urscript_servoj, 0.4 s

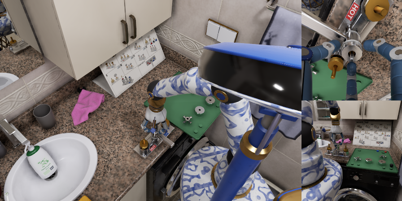R joints -56 16 -20 122 8 43 -6, 352 232 102, 0 0 -100, 80 60 0, 43, tips 0 -29 146, 26 15 146, -26 15 147. Torso joints 569. Base. Camera -260 428 1071, 61 -17 -77, -26 -97 1
servoj([-0.9786, 0.2821, -0.3475, 2.1211, 0.1385, 0.7558, -0.0983])
rq_move(177)
set_thumb([0.000, -0.029, 0.146])
set_index([0.026, 0.015, 0.146])
set_middle([-0.026, 0.015, 0.147])
set_torso([0.569])
set_base([0.000, 0.000, 0.0000])

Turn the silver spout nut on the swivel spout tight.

servoj([-0.9781, 0.2823, -0.3464, 2.1191, 0.1371, 0.7579, -0.1081])
rq_move(194)
set_thumb([0.000, -0.024, 0.146])
set_index([0.023, 0.014, 0.146])
set_middle([-0.021, 0.012, 0.146])
